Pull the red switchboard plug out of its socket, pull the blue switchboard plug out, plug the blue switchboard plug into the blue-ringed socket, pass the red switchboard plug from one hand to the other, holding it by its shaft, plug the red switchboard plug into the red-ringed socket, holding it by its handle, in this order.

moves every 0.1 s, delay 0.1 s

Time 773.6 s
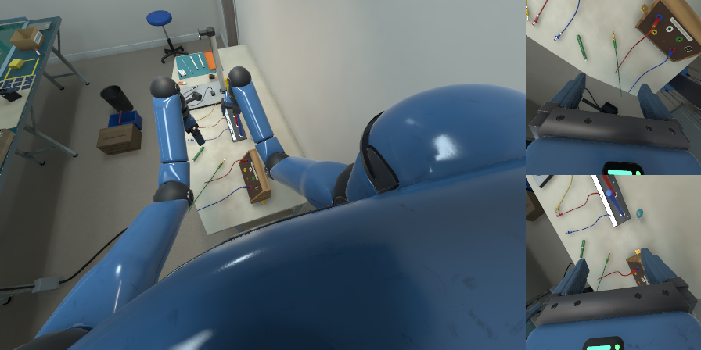C564 R466651397480594528598520505094e512631318 L426647363500600508569506427094e435618285

hold
R500502500 L500502500
R500509500e500509500 L500509500e500509500
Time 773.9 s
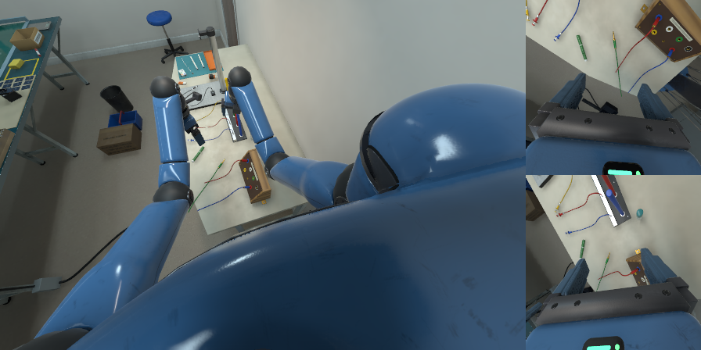C564 R466651397480594528598520505094e512631318 L426647364500600508569506427094e435618285

R500518500e500518500 L500518499e500518500
R500522500e500522499 L500523499e500522499
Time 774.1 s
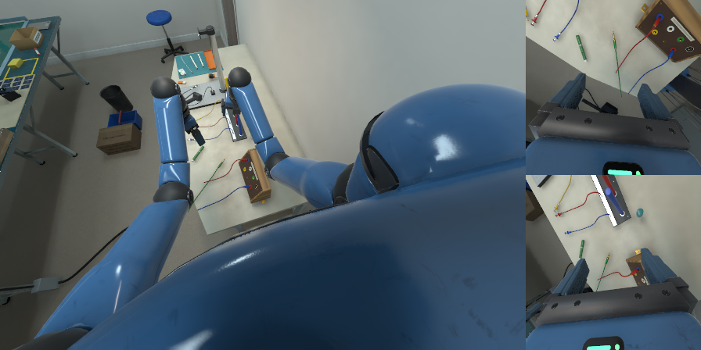C564 R466651397480594528598520505094e511630318 L426647364500600508569506427094e435616285

R500521500e500521499 L500522501e500521499
R500518500e500520500 L500518500e500519501
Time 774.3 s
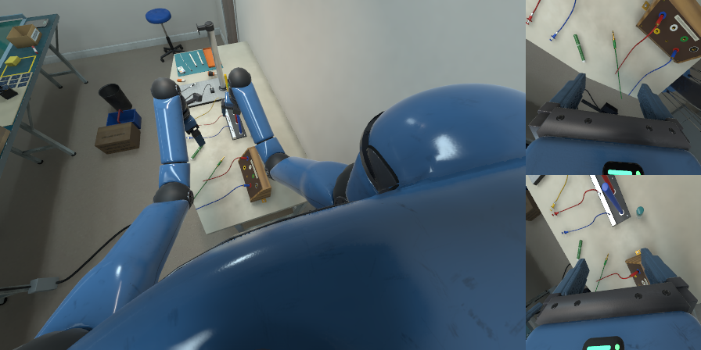C564 R466652397480594528598520505094e512630318 L426648363500600508569506427094e435617284

R500511500e499515501 L500510499e500515501
hold
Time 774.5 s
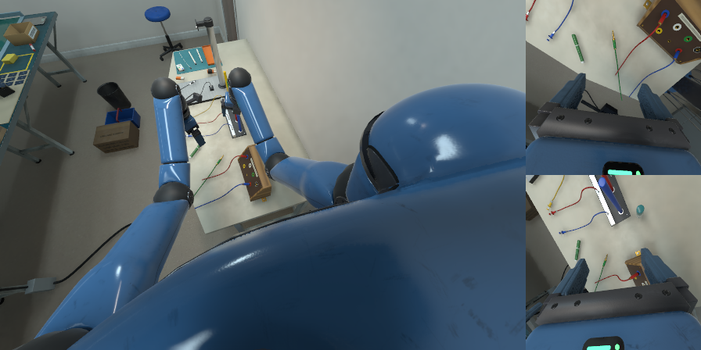C564 R466651397480594528598520505094e512630317 L426647363500600508569506427094e435617284

hold
hold
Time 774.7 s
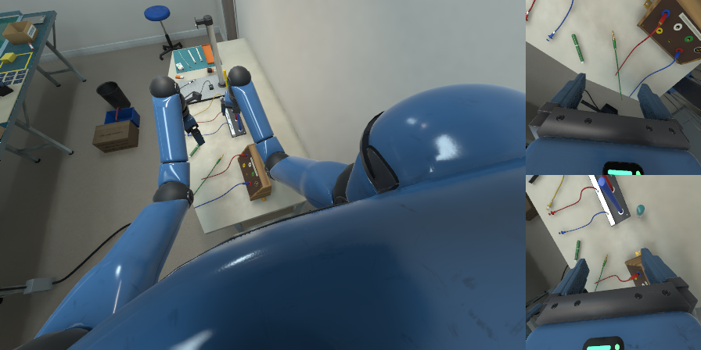C564 R466650397480594528598520505094e511631318 L426646363500600508569506427094e435618285

R501501499
L500501500
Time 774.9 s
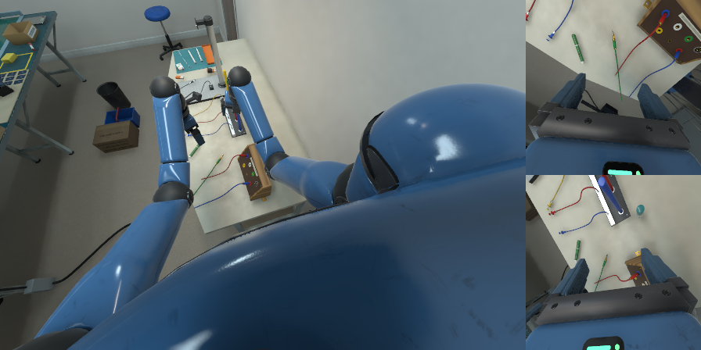C564 R466650397480594528598520505094e511631318 L426646363500600508569506427094e435618285

R500500500
hold
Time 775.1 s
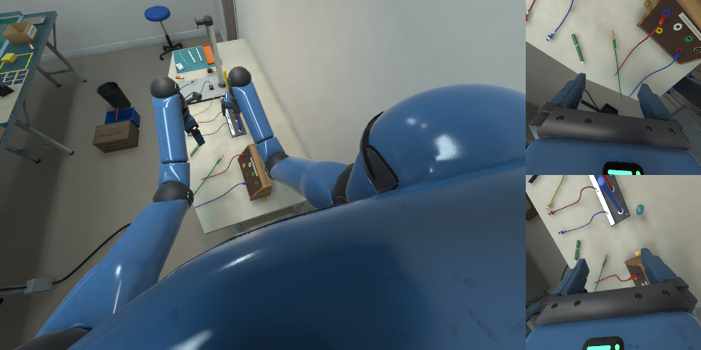C564 R466651397480594528598520505094e512631318 L426647363500600508569506427094e435618285

hold
hold
R504501498498512504460 L505503500502511501460
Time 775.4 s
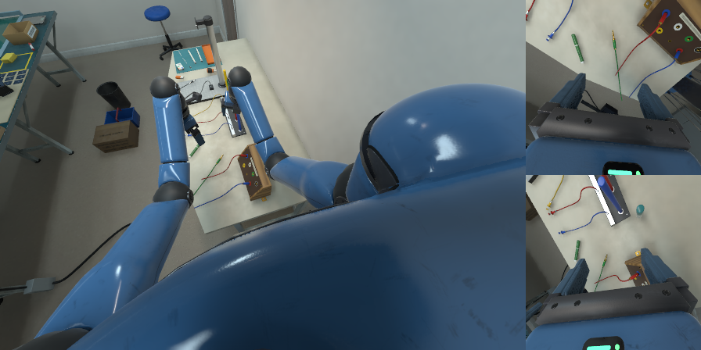C564 R466651397480594528598520505094e512631318 L426647363500600508569506427094e435618285

R509502496495526508460 L511507500505523503460
R513503494493536511460 L516511500507533504460
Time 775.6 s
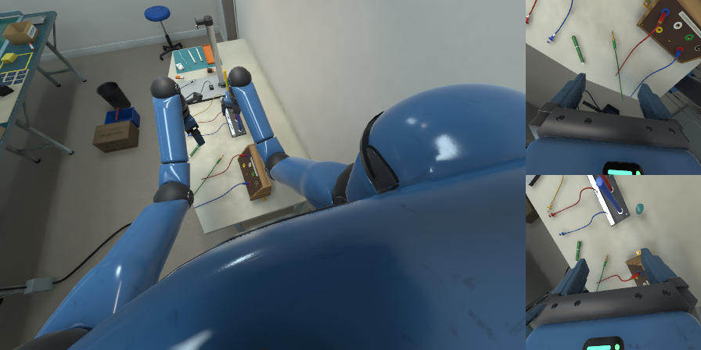C564 R467651397480594528597522497094e512632317 L427647364500600510563507423094e436618284

R514504493492543513500 L519512500508539504460
R515504493491546515460 L520513500508541505460
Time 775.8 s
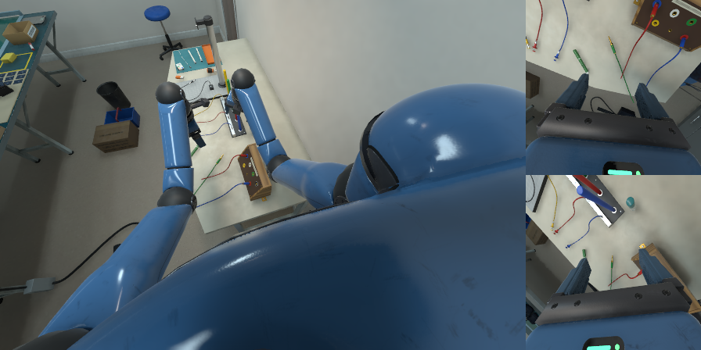C564 R470652396480594529591529470080e514633316 L430650364500599515542513410077e438622281

R515505493491547515471 L519513500508542507474
R515505493491547515500 L519513500508542510500
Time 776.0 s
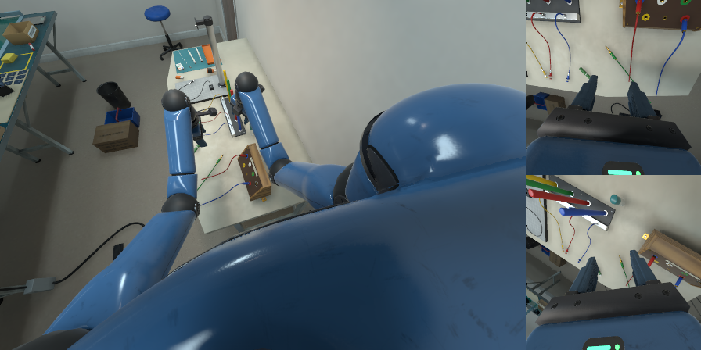C564 R473652395479593530570535438054e516635314 L434653364502598521512520403051e439626278

R515505493491547516500 L519513501508540512500
R515505493491547516500 L519513501508540514500
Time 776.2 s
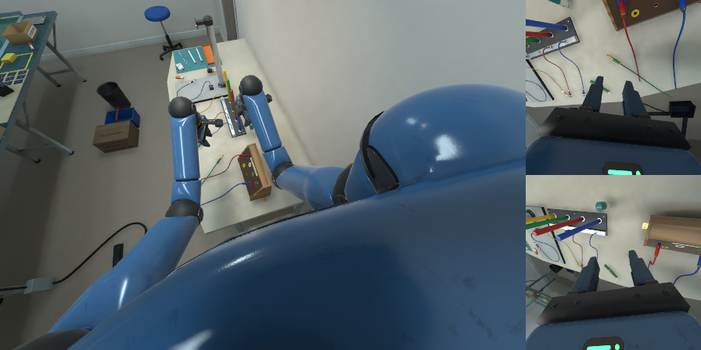C564 R476654393479593531539537416049e518637311 L439656364502597526478526406036e441629275

R515504493490546516500 L519513500508540515500
R516504493490546517500 L518513499507539516500
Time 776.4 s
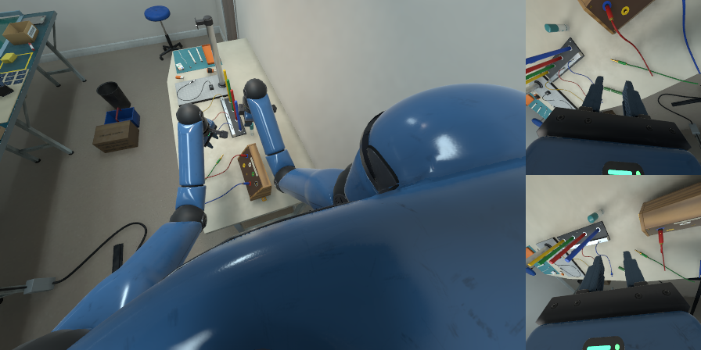C564 R480655391479592532502533406037e520639309 L443659364501595531448527419036e444632271

R515505493491547517500 L518513500505538519500
R515505493490546517500 L518513500505538521500
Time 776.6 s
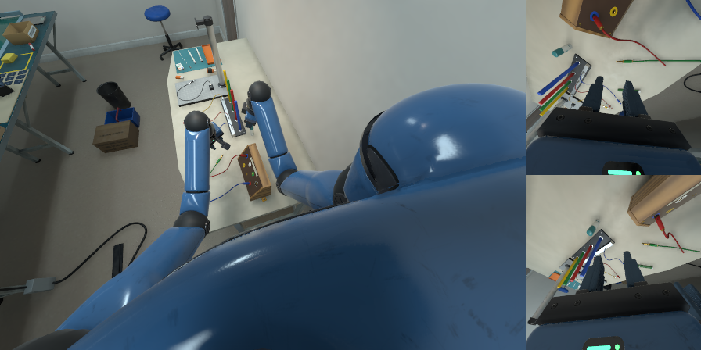C564 R483656390479592533465524410037e522641306 L447662364500593536423523440036e445634268

R515504493490546518500 L518513500504537522500
R515504494490546518500 L518513500503536523500
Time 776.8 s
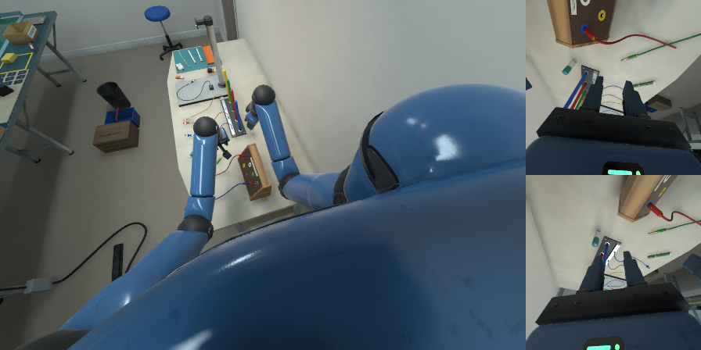C564 R486657388478592533433511427037e524643304 L451665364496591540407511466036e448636265

R515505493490546518500 L518514499502536523500
R515505493490546518500 L517513499499535525500
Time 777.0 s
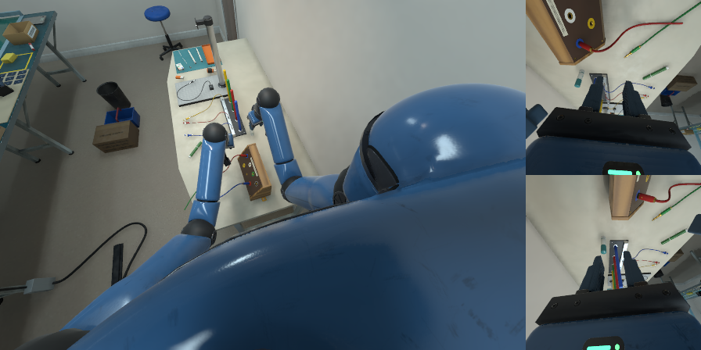C564 R490658387478591534411495455037e526644301 L455668364492589544400494494036e450638262

R515504493489545519500 L517513499498534527500
R515504493489545519500 L517513499497534527500
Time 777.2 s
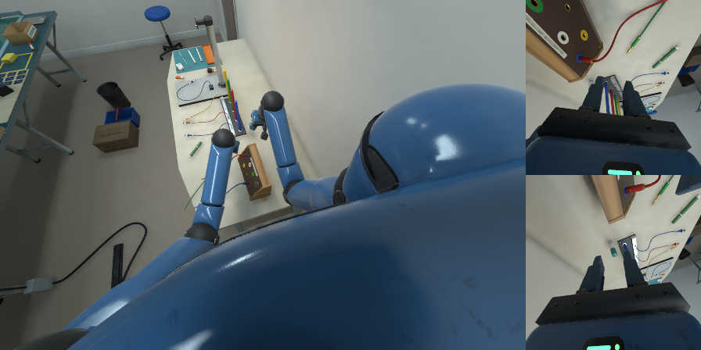C564 R493659385478591535403480490037e528645299 L459671364487588547405475521036e453639260

R515505493489545519500 L517513499496534527500
R515505493489545519500 L517513499493533527500
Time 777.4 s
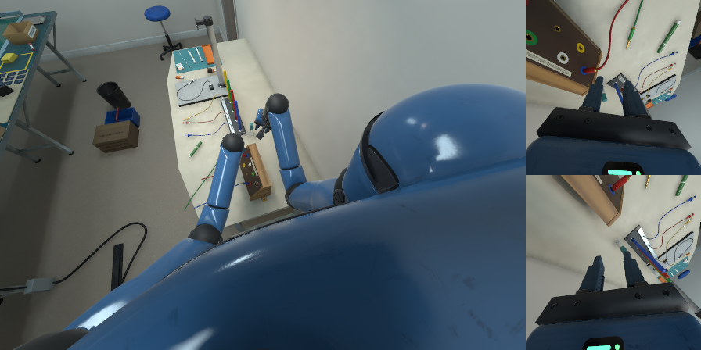C564 R497660384476590536409466525037e530646296 L463674364482585549421458545036e455639259

R515504493489545519500 L517513498490531527500
R515504493488545520500 L517512498488530527500
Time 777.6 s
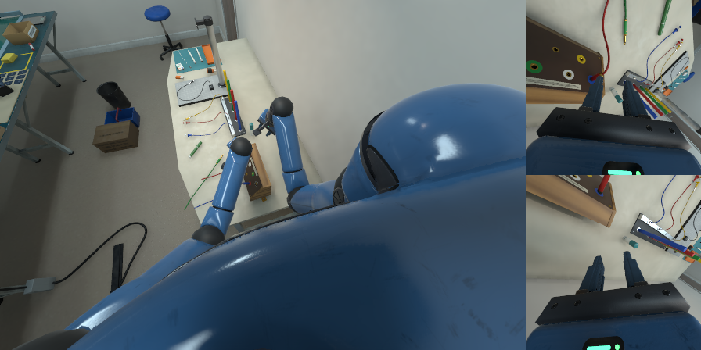C564 R500661382476590536430458557037e532647293 L467677364477583550446446564036e458639259

R515505493488545520500 L516512498489528525500
R514504494488543519500 L513509499491522520500
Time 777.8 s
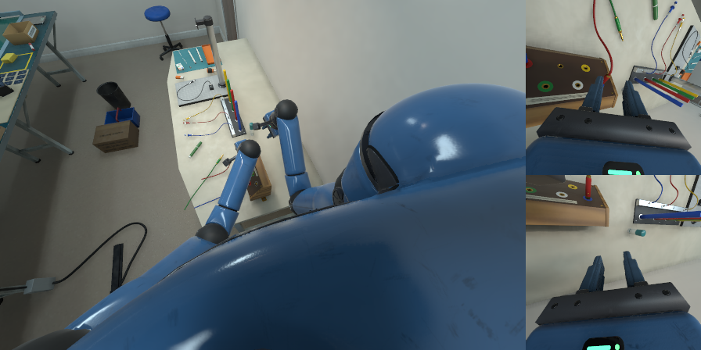C564 R503662381475589537461456580037e533648291 L470680363471582549474444579036e461638260

R513504494489540518500 L509506499494516514500
R510503495491532514500 L504503499497508507500
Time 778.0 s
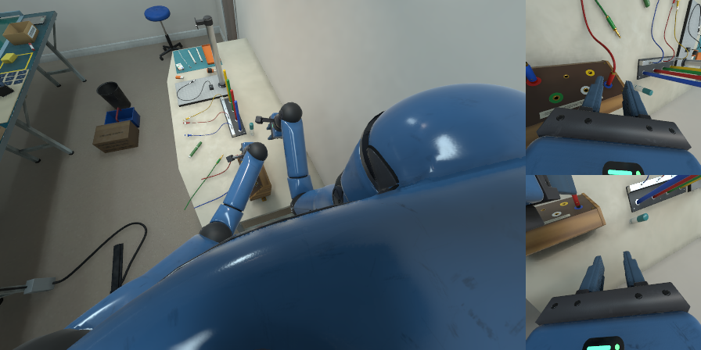C564 R506663379474589537496461592037e534649288 L473682363466581548498448585036e463637261

R508502496494523510500
R504501498497512505500
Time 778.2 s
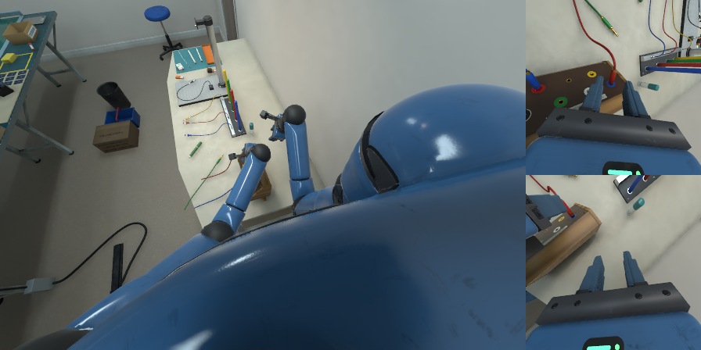C564 R509664378473589538524468592037e535649286 L474683363464580549508450587036e464636261

hold
R500500500500500500500
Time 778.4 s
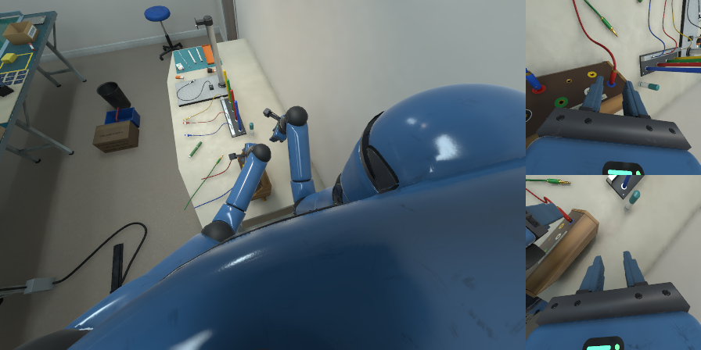C564 R510664378473588538535472589037e536650286 L475683363464580549508450587036e464636261

hold
L499501501
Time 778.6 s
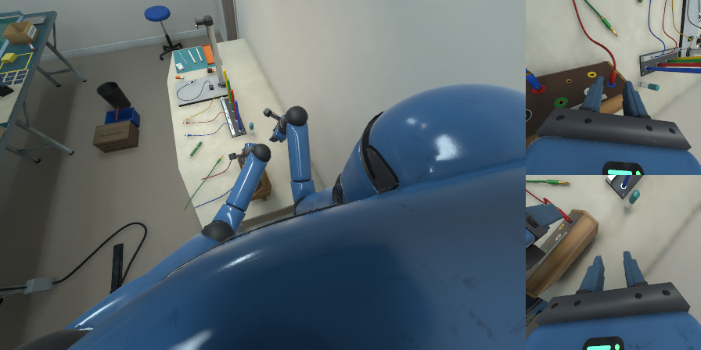C564 R510664378473589538535472589037e536650285 L475683363464580549507450587036e464636261

L496509505500501500500
L492516509
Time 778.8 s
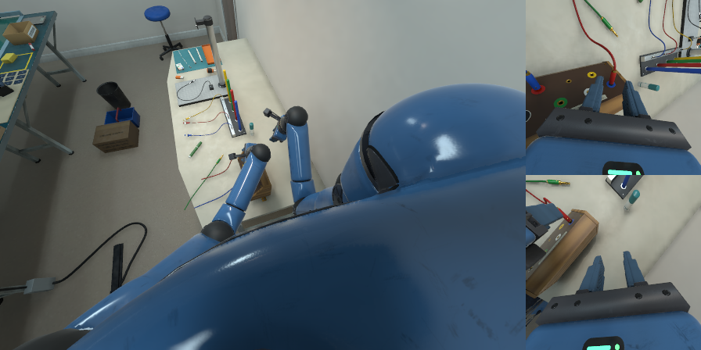C564 R510664378473588538535472589037e536650285 L474684364465580549507450587036e464636261

L492517509
L493514508
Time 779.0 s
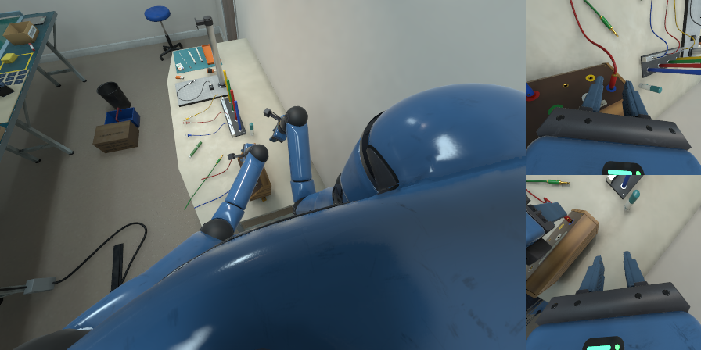C564 R510664378473588538535472589037e536650286 L472688366465580549508451587036e464635263

L494512507
L496510506
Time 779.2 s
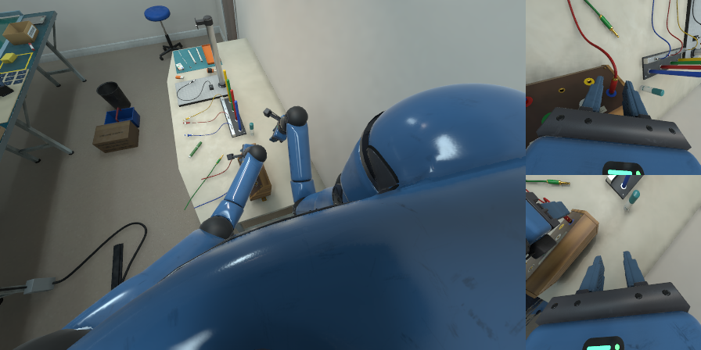C564 R510664378473588538535472589037e536650285 L471691367465580549508451587036e463634264

L498505503
L499501501
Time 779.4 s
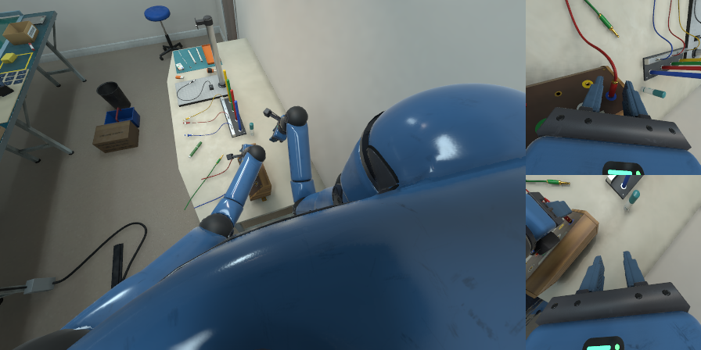C564 R510664378473588538535472589037e536650285 L470693369465580549508451587036e463633266

hold
hold
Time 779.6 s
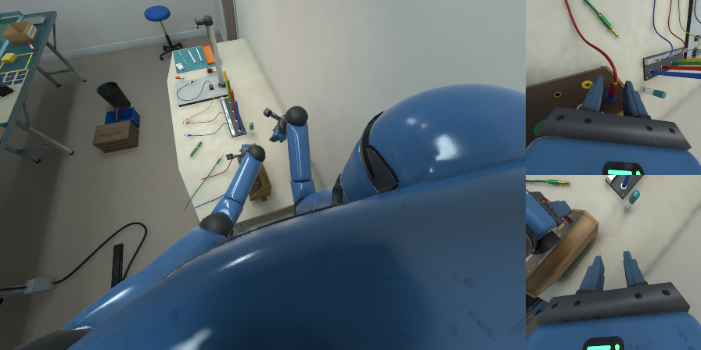C564 R510664378473588538535472589037e536650285 L470693369465580549508450586036e463633266

L500500500500500500464
hold
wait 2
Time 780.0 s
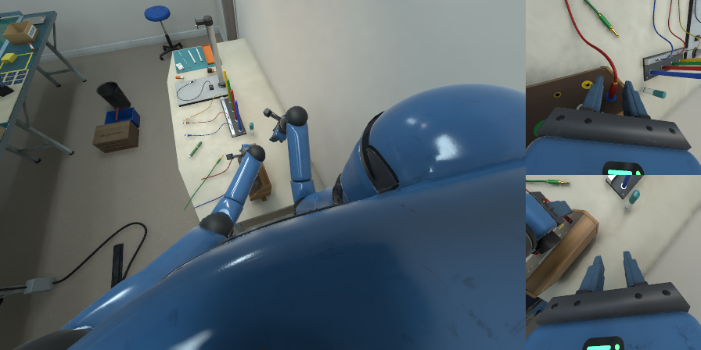C564 R510664378473588538535472589037e536650285 L470693369465580549508450587029e463633266

hold
hold
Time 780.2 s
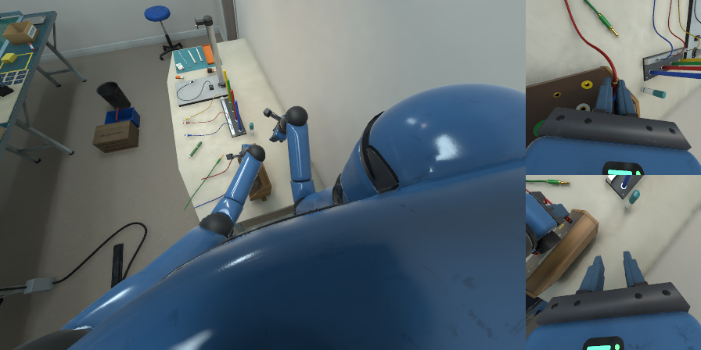C564 R510664378473588538535472589037e536650285 L470693369465580549508450586011e463633266

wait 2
L498498498
L496496498
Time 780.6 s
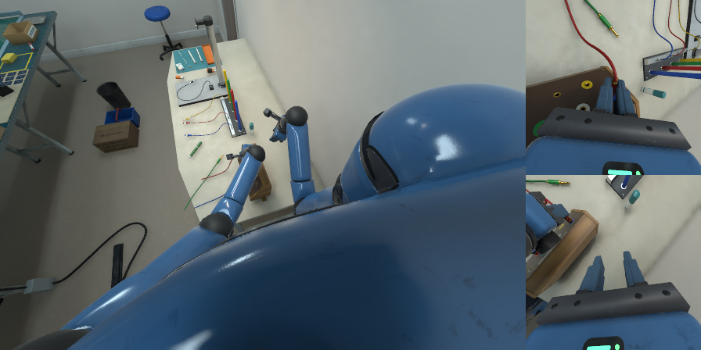C564 R510664378473588538535472589037e536650285 L470693369465580549508450586010e463633266

L494494497
L492493496
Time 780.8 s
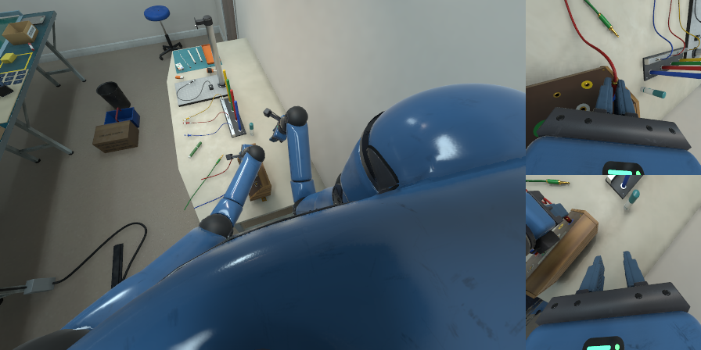C564 R510664377473589538535472589037e536650285 L469693368465580549508451587010e463634265

L489491495
R499498498 L486489494
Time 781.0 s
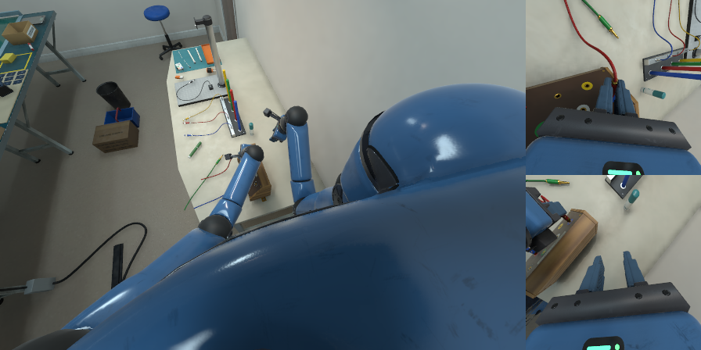C564 R510664377473589538535472589037e535650285 L468692368465580549508451587010e462634264

L480486491500500500500
L478488489499499498500
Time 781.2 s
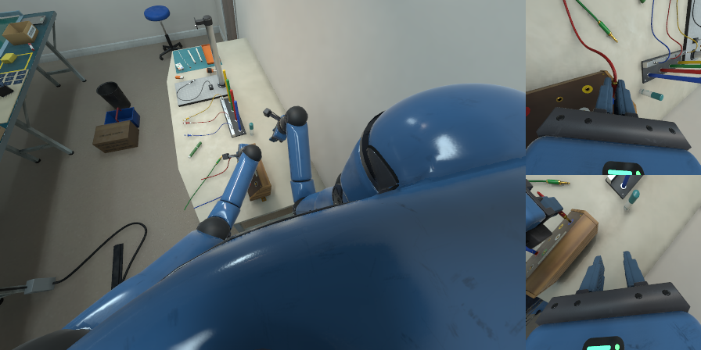C564 R510664378473588538535472589037e535650285 L465690367465580549508450587010e460636263

R500500499 L482499487497497493500
L487510486494495489500
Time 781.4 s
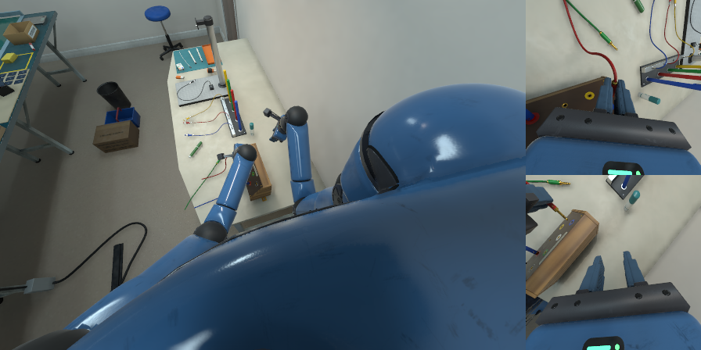C564 R510664378473588538535472589037e536650286 L461687365466581548507451587010e458638260

L490517485493493486500
L491519484493493485500
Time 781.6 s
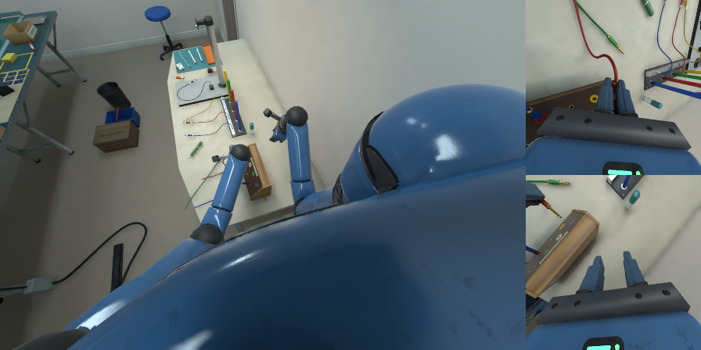C564 R510664378473588538535472589037e536650286 L458690362471585544500454589010e455639259

L492520482492493485500
L492520481492493484500
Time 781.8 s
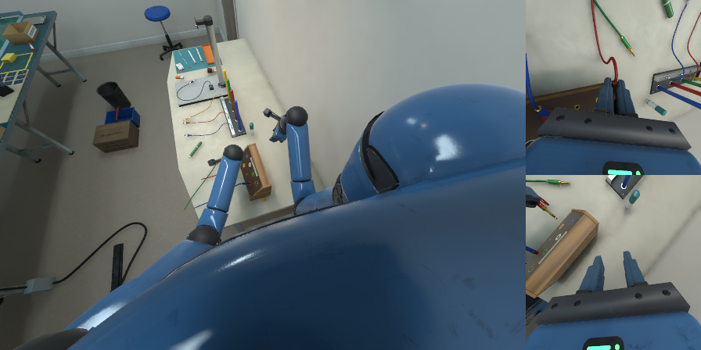C564 R510664378473588538535472589037e536650285 L456694358479590538489460591010e452640258

L493519482493493484500
L493520483493493484500
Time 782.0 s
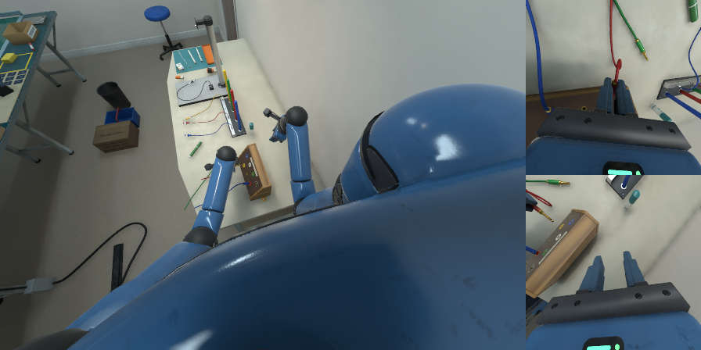C564 R510664378473588538535472589037e536650285 L454698354489594531480467592010e450641257

L494520483493493484500
L495519484493493485500
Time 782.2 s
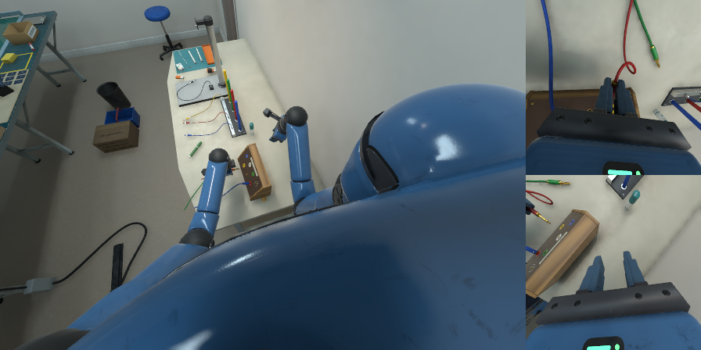C564 R510664378473588538535472589037e536650285 L453703351499597525471475593010e447642256

L496519484493493485500
L496518485494493485500
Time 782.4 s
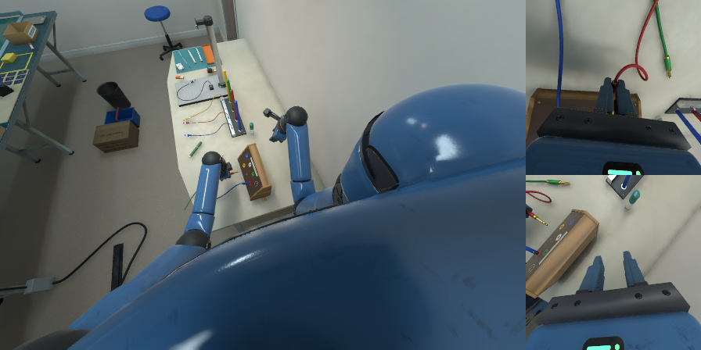C564 R510664378473588538535472589037e536650285 L451707347509597520464484592010e445642255

L497515488496494488500
L498512492497496491500
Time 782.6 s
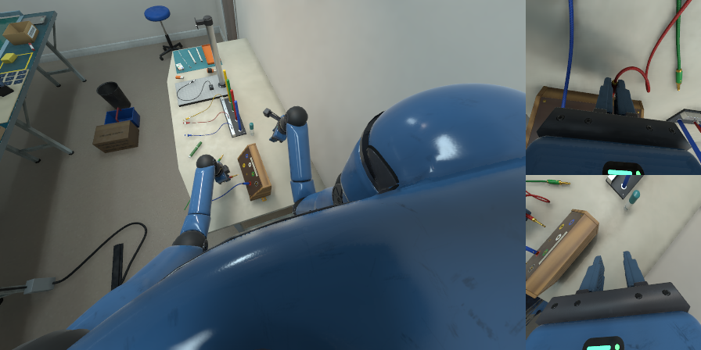C564 R510664378473588538535472589037e536650285 L451712343520597516457493590010e442642255

L499511495498498495500
L499511497
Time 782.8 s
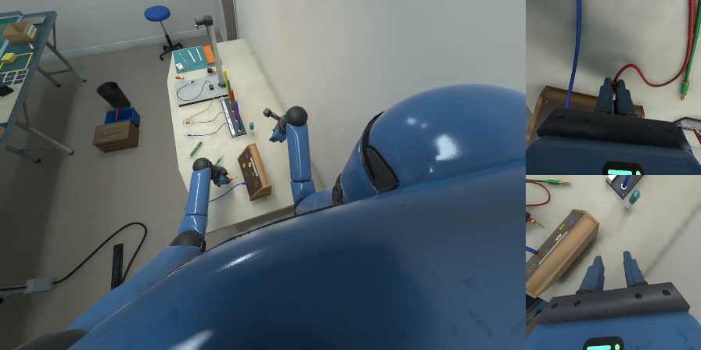C564 R510664378473588538535472589037e536650285 L450715342526595515454499589010e441642255

L499511499
L500511500
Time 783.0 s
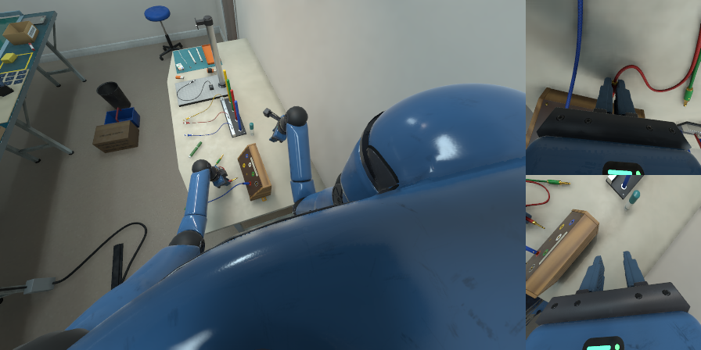C564 R510664378473588538535472589037e536650285 L450717341528595514454500589010e441642255

L500506500
hold
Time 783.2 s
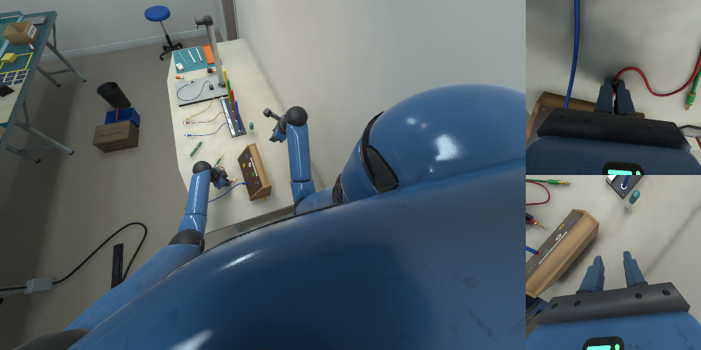C564 R510664378473588538535472589037e536650285 L450720341528595514454500589010e440642256

hold
L500500500500500500526
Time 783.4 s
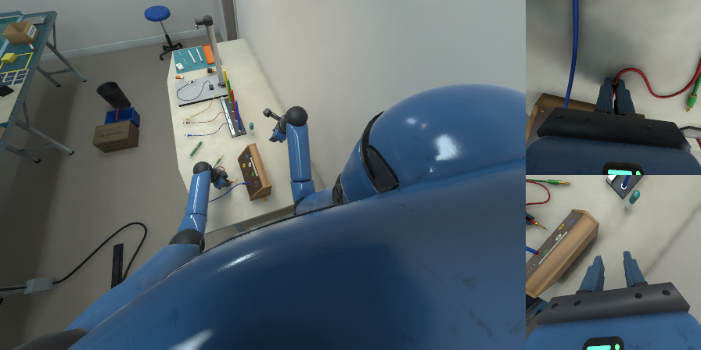C564 R510664378473588538535472589037e536650285 L450720341527595515454500589010e441642256

hold
hold
hold
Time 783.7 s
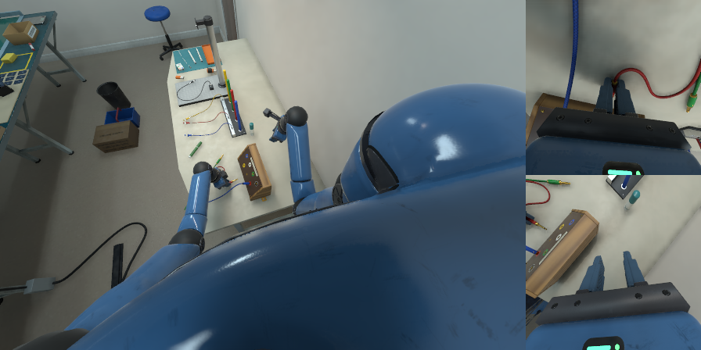C564 R510664378473588538535472589037e536650285 L450720341528595515454500589010e441641256

hold
hold
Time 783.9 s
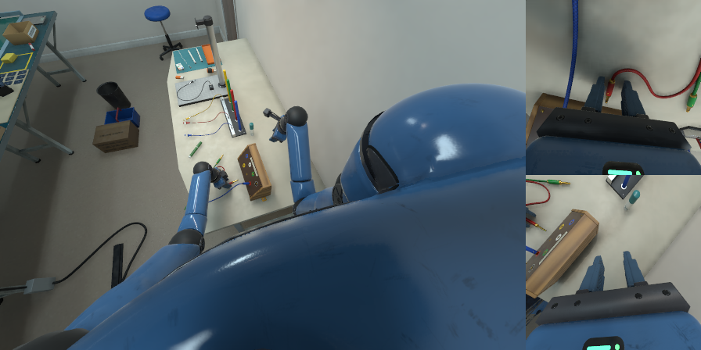C564 R510664378473588538535472589037e536650285 L450720341528595515454500589036e441641256

hold
hold
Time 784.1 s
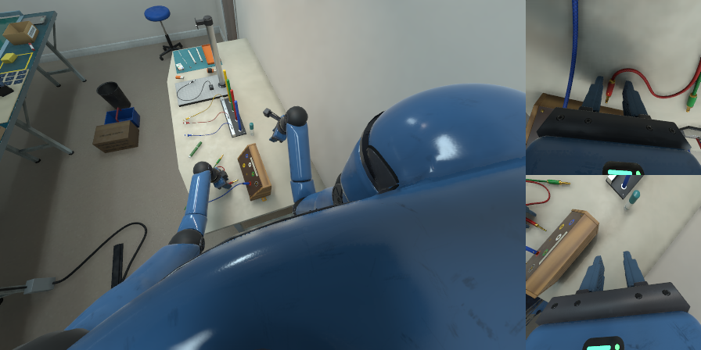C564 R510664378473588538535472589037e536650285 L450720341528595515454500589036e441641256

L507498503500500499500
L514497506501501498500
L517497506501501498500
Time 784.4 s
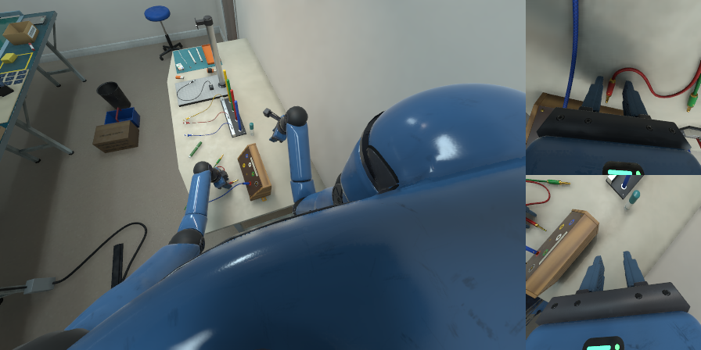C564 R510664378473588538535472589037e536650285 L451720341528595515454500589036e441641257

L516498506501500498500
L514499506501500498500
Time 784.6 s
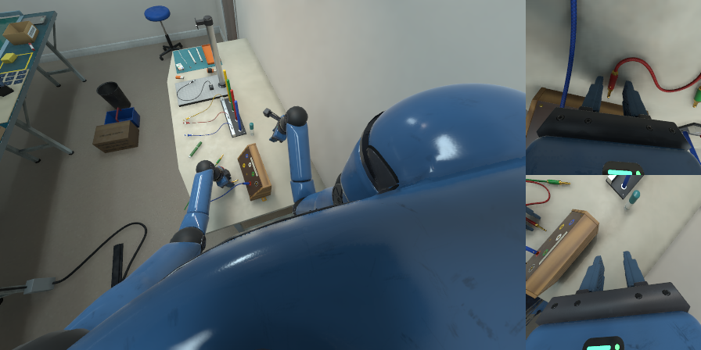C564 R510664378473588538535472589037e536650285 L455719343530594515454500589036e442641257

L513501505501501498500
L512502505501501498500
